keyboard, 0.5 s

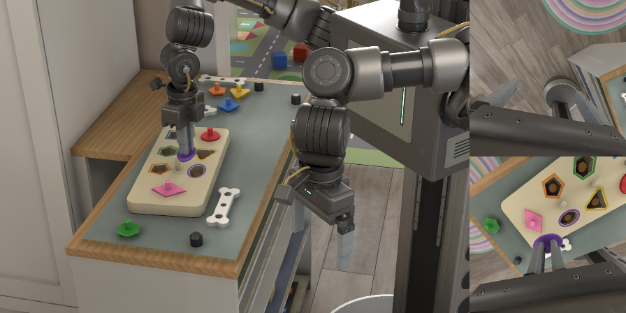R -142 875 1540, 0 100 0, 47 0 88, 13. L 109 765 1021, 0 100 0, -53 0 85, 110. Base. Camera 1024, -2 51 86, 100 4 0

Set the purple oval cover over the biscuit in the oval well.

R> d10 f63 w55 q10 x6
